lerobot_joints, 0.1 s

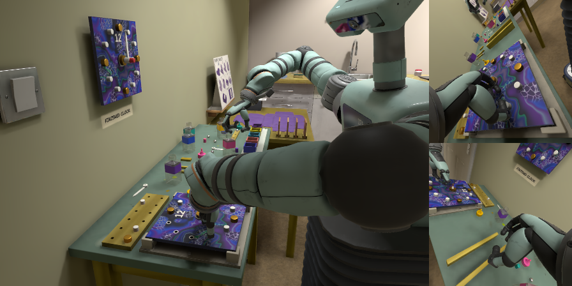R joints 110 102 -94 140 -110 49 -137, 416 -209 138, -7 25 -97, 96 29 0, 16, tips 13 19 90, 14 60 91, 5 36 62. L joints 97 77 -98 115 121 -38 -19, 468 164 29, 0 1 -100, -29 96 1, 10, tips 13 -24 86, 14 -58 92, 5 -36 62. Torso joints 186. Base. Camera 399 702 430, 9 -94 -34, -100 -10 -1
{"right_j1.pos": 109.5, "right_j2.pos": 102.2, "right_j3.pos": -94.4, "right_j4.pos": 139.6, "right_j5.pos": -110.3, "right_j6.pos": 49.1, "right_j7.pos": -136.9, "right_grip.pos": 20, "right_thumb_x.pos": 13.5, "right_thumb_y.pos": 19.4, "right_thumb_z.pos": 90.1, "right_index_x.pos": 13.9, "right_index_y.pos": 59.7, "right_index_z.pos": 91.5, "right_middle_x.pos": 5.3, "right_middle_y.pos": 36.3, "right_middle_z.pos": 62.2, "left_j1.pos": 97.3, "left_j2.pos": 76.9, "left_j3.pos": -97.7, "left_j4.pos": 114.8, "left_j5.pos": 121.3, "left_j6.pos": -37.9, "left_j7.pos": -19.4, "left_grip.pos": 13, "left_thumb_x.pos": 13.2, "left_thumb_y.pos": -24.2, "left_thumb_z.pos": 86.5, "left_index_x.pos": 14.5, "left_index_y.pos": -57.7, "left_index_z.pos": 91.9, "left_middle_x.pos": 5.0, "left_middle_y.pos": -36.3, "left_middle_z.pos": 62.2, "t1.pos": 186.1, "forward.pos": 0.0, "left.pos": 0.0, "turn_left.pos": 0.0}

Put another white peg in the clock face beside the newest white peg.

{"right_j1.pos": 109.8, "right_j2.pos": 102.6, "right_j3.pos": -94.2, "right_j4.pos": 140.0, "right_j5.pos": -110.2, "right_j6.pos": 49.4, "right_j7.pos": -137.0, "right_grip.pos": 20, "right_thumb_x.pos": 13.4, "right_thumb_y.pos": 19.3, "right_thumb_z.pos": 90.1, "right_index_x.pos": 13.8, "right_index_y.pos": 59.7, "right_index_z.pos": 91.4, "right_middle_x.pos": 5.3, "right_middle_y.pos": 36.5, "right_middle_z.pos": 61.5, "left_j1.pos": 98.0, "left_j2.pos": 77.8, "left_j3.pos": -96.6, "left_j4.pos": 114.9, "left_j5.pos": 123.2, "left_j6.pos": -39.3, "left_j7.pos": -19.4, "left_grip.pos": 20, "left_thumb_x.pos": 14.9, "left_thumb_y.pos": -18.3, "left_thumb_z.pos": 92.8, "left_index_x.pos": 15.1, "left_index_y.pos": -58.1, "left_index_z.pos": 91.8, "left_middle_x.pos": 5.0, "left_middle_y.pos": -36.1, "left_middle_z.pos": 61.9, "t1.pos": 185.5, "forward.pos": 0.0, "left.pos": -0.1, "turn_left.pos": 0.0}
